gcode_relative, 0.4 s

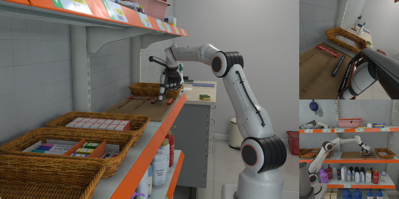R 526 -626 51, 21 -1 -98, 1 -100 1, 91, tips 21 -9 177, 21 144 177, 9 63 92, -14 59 82, -31 59 74. Base. Camera 224 1021 357, 22 -96 -19, -97 -23 1

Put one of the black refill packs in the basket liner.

G91 G1 X-0.7 Y91.3 Z18.7 A0.6 B-1.1 C0.7 S75.4
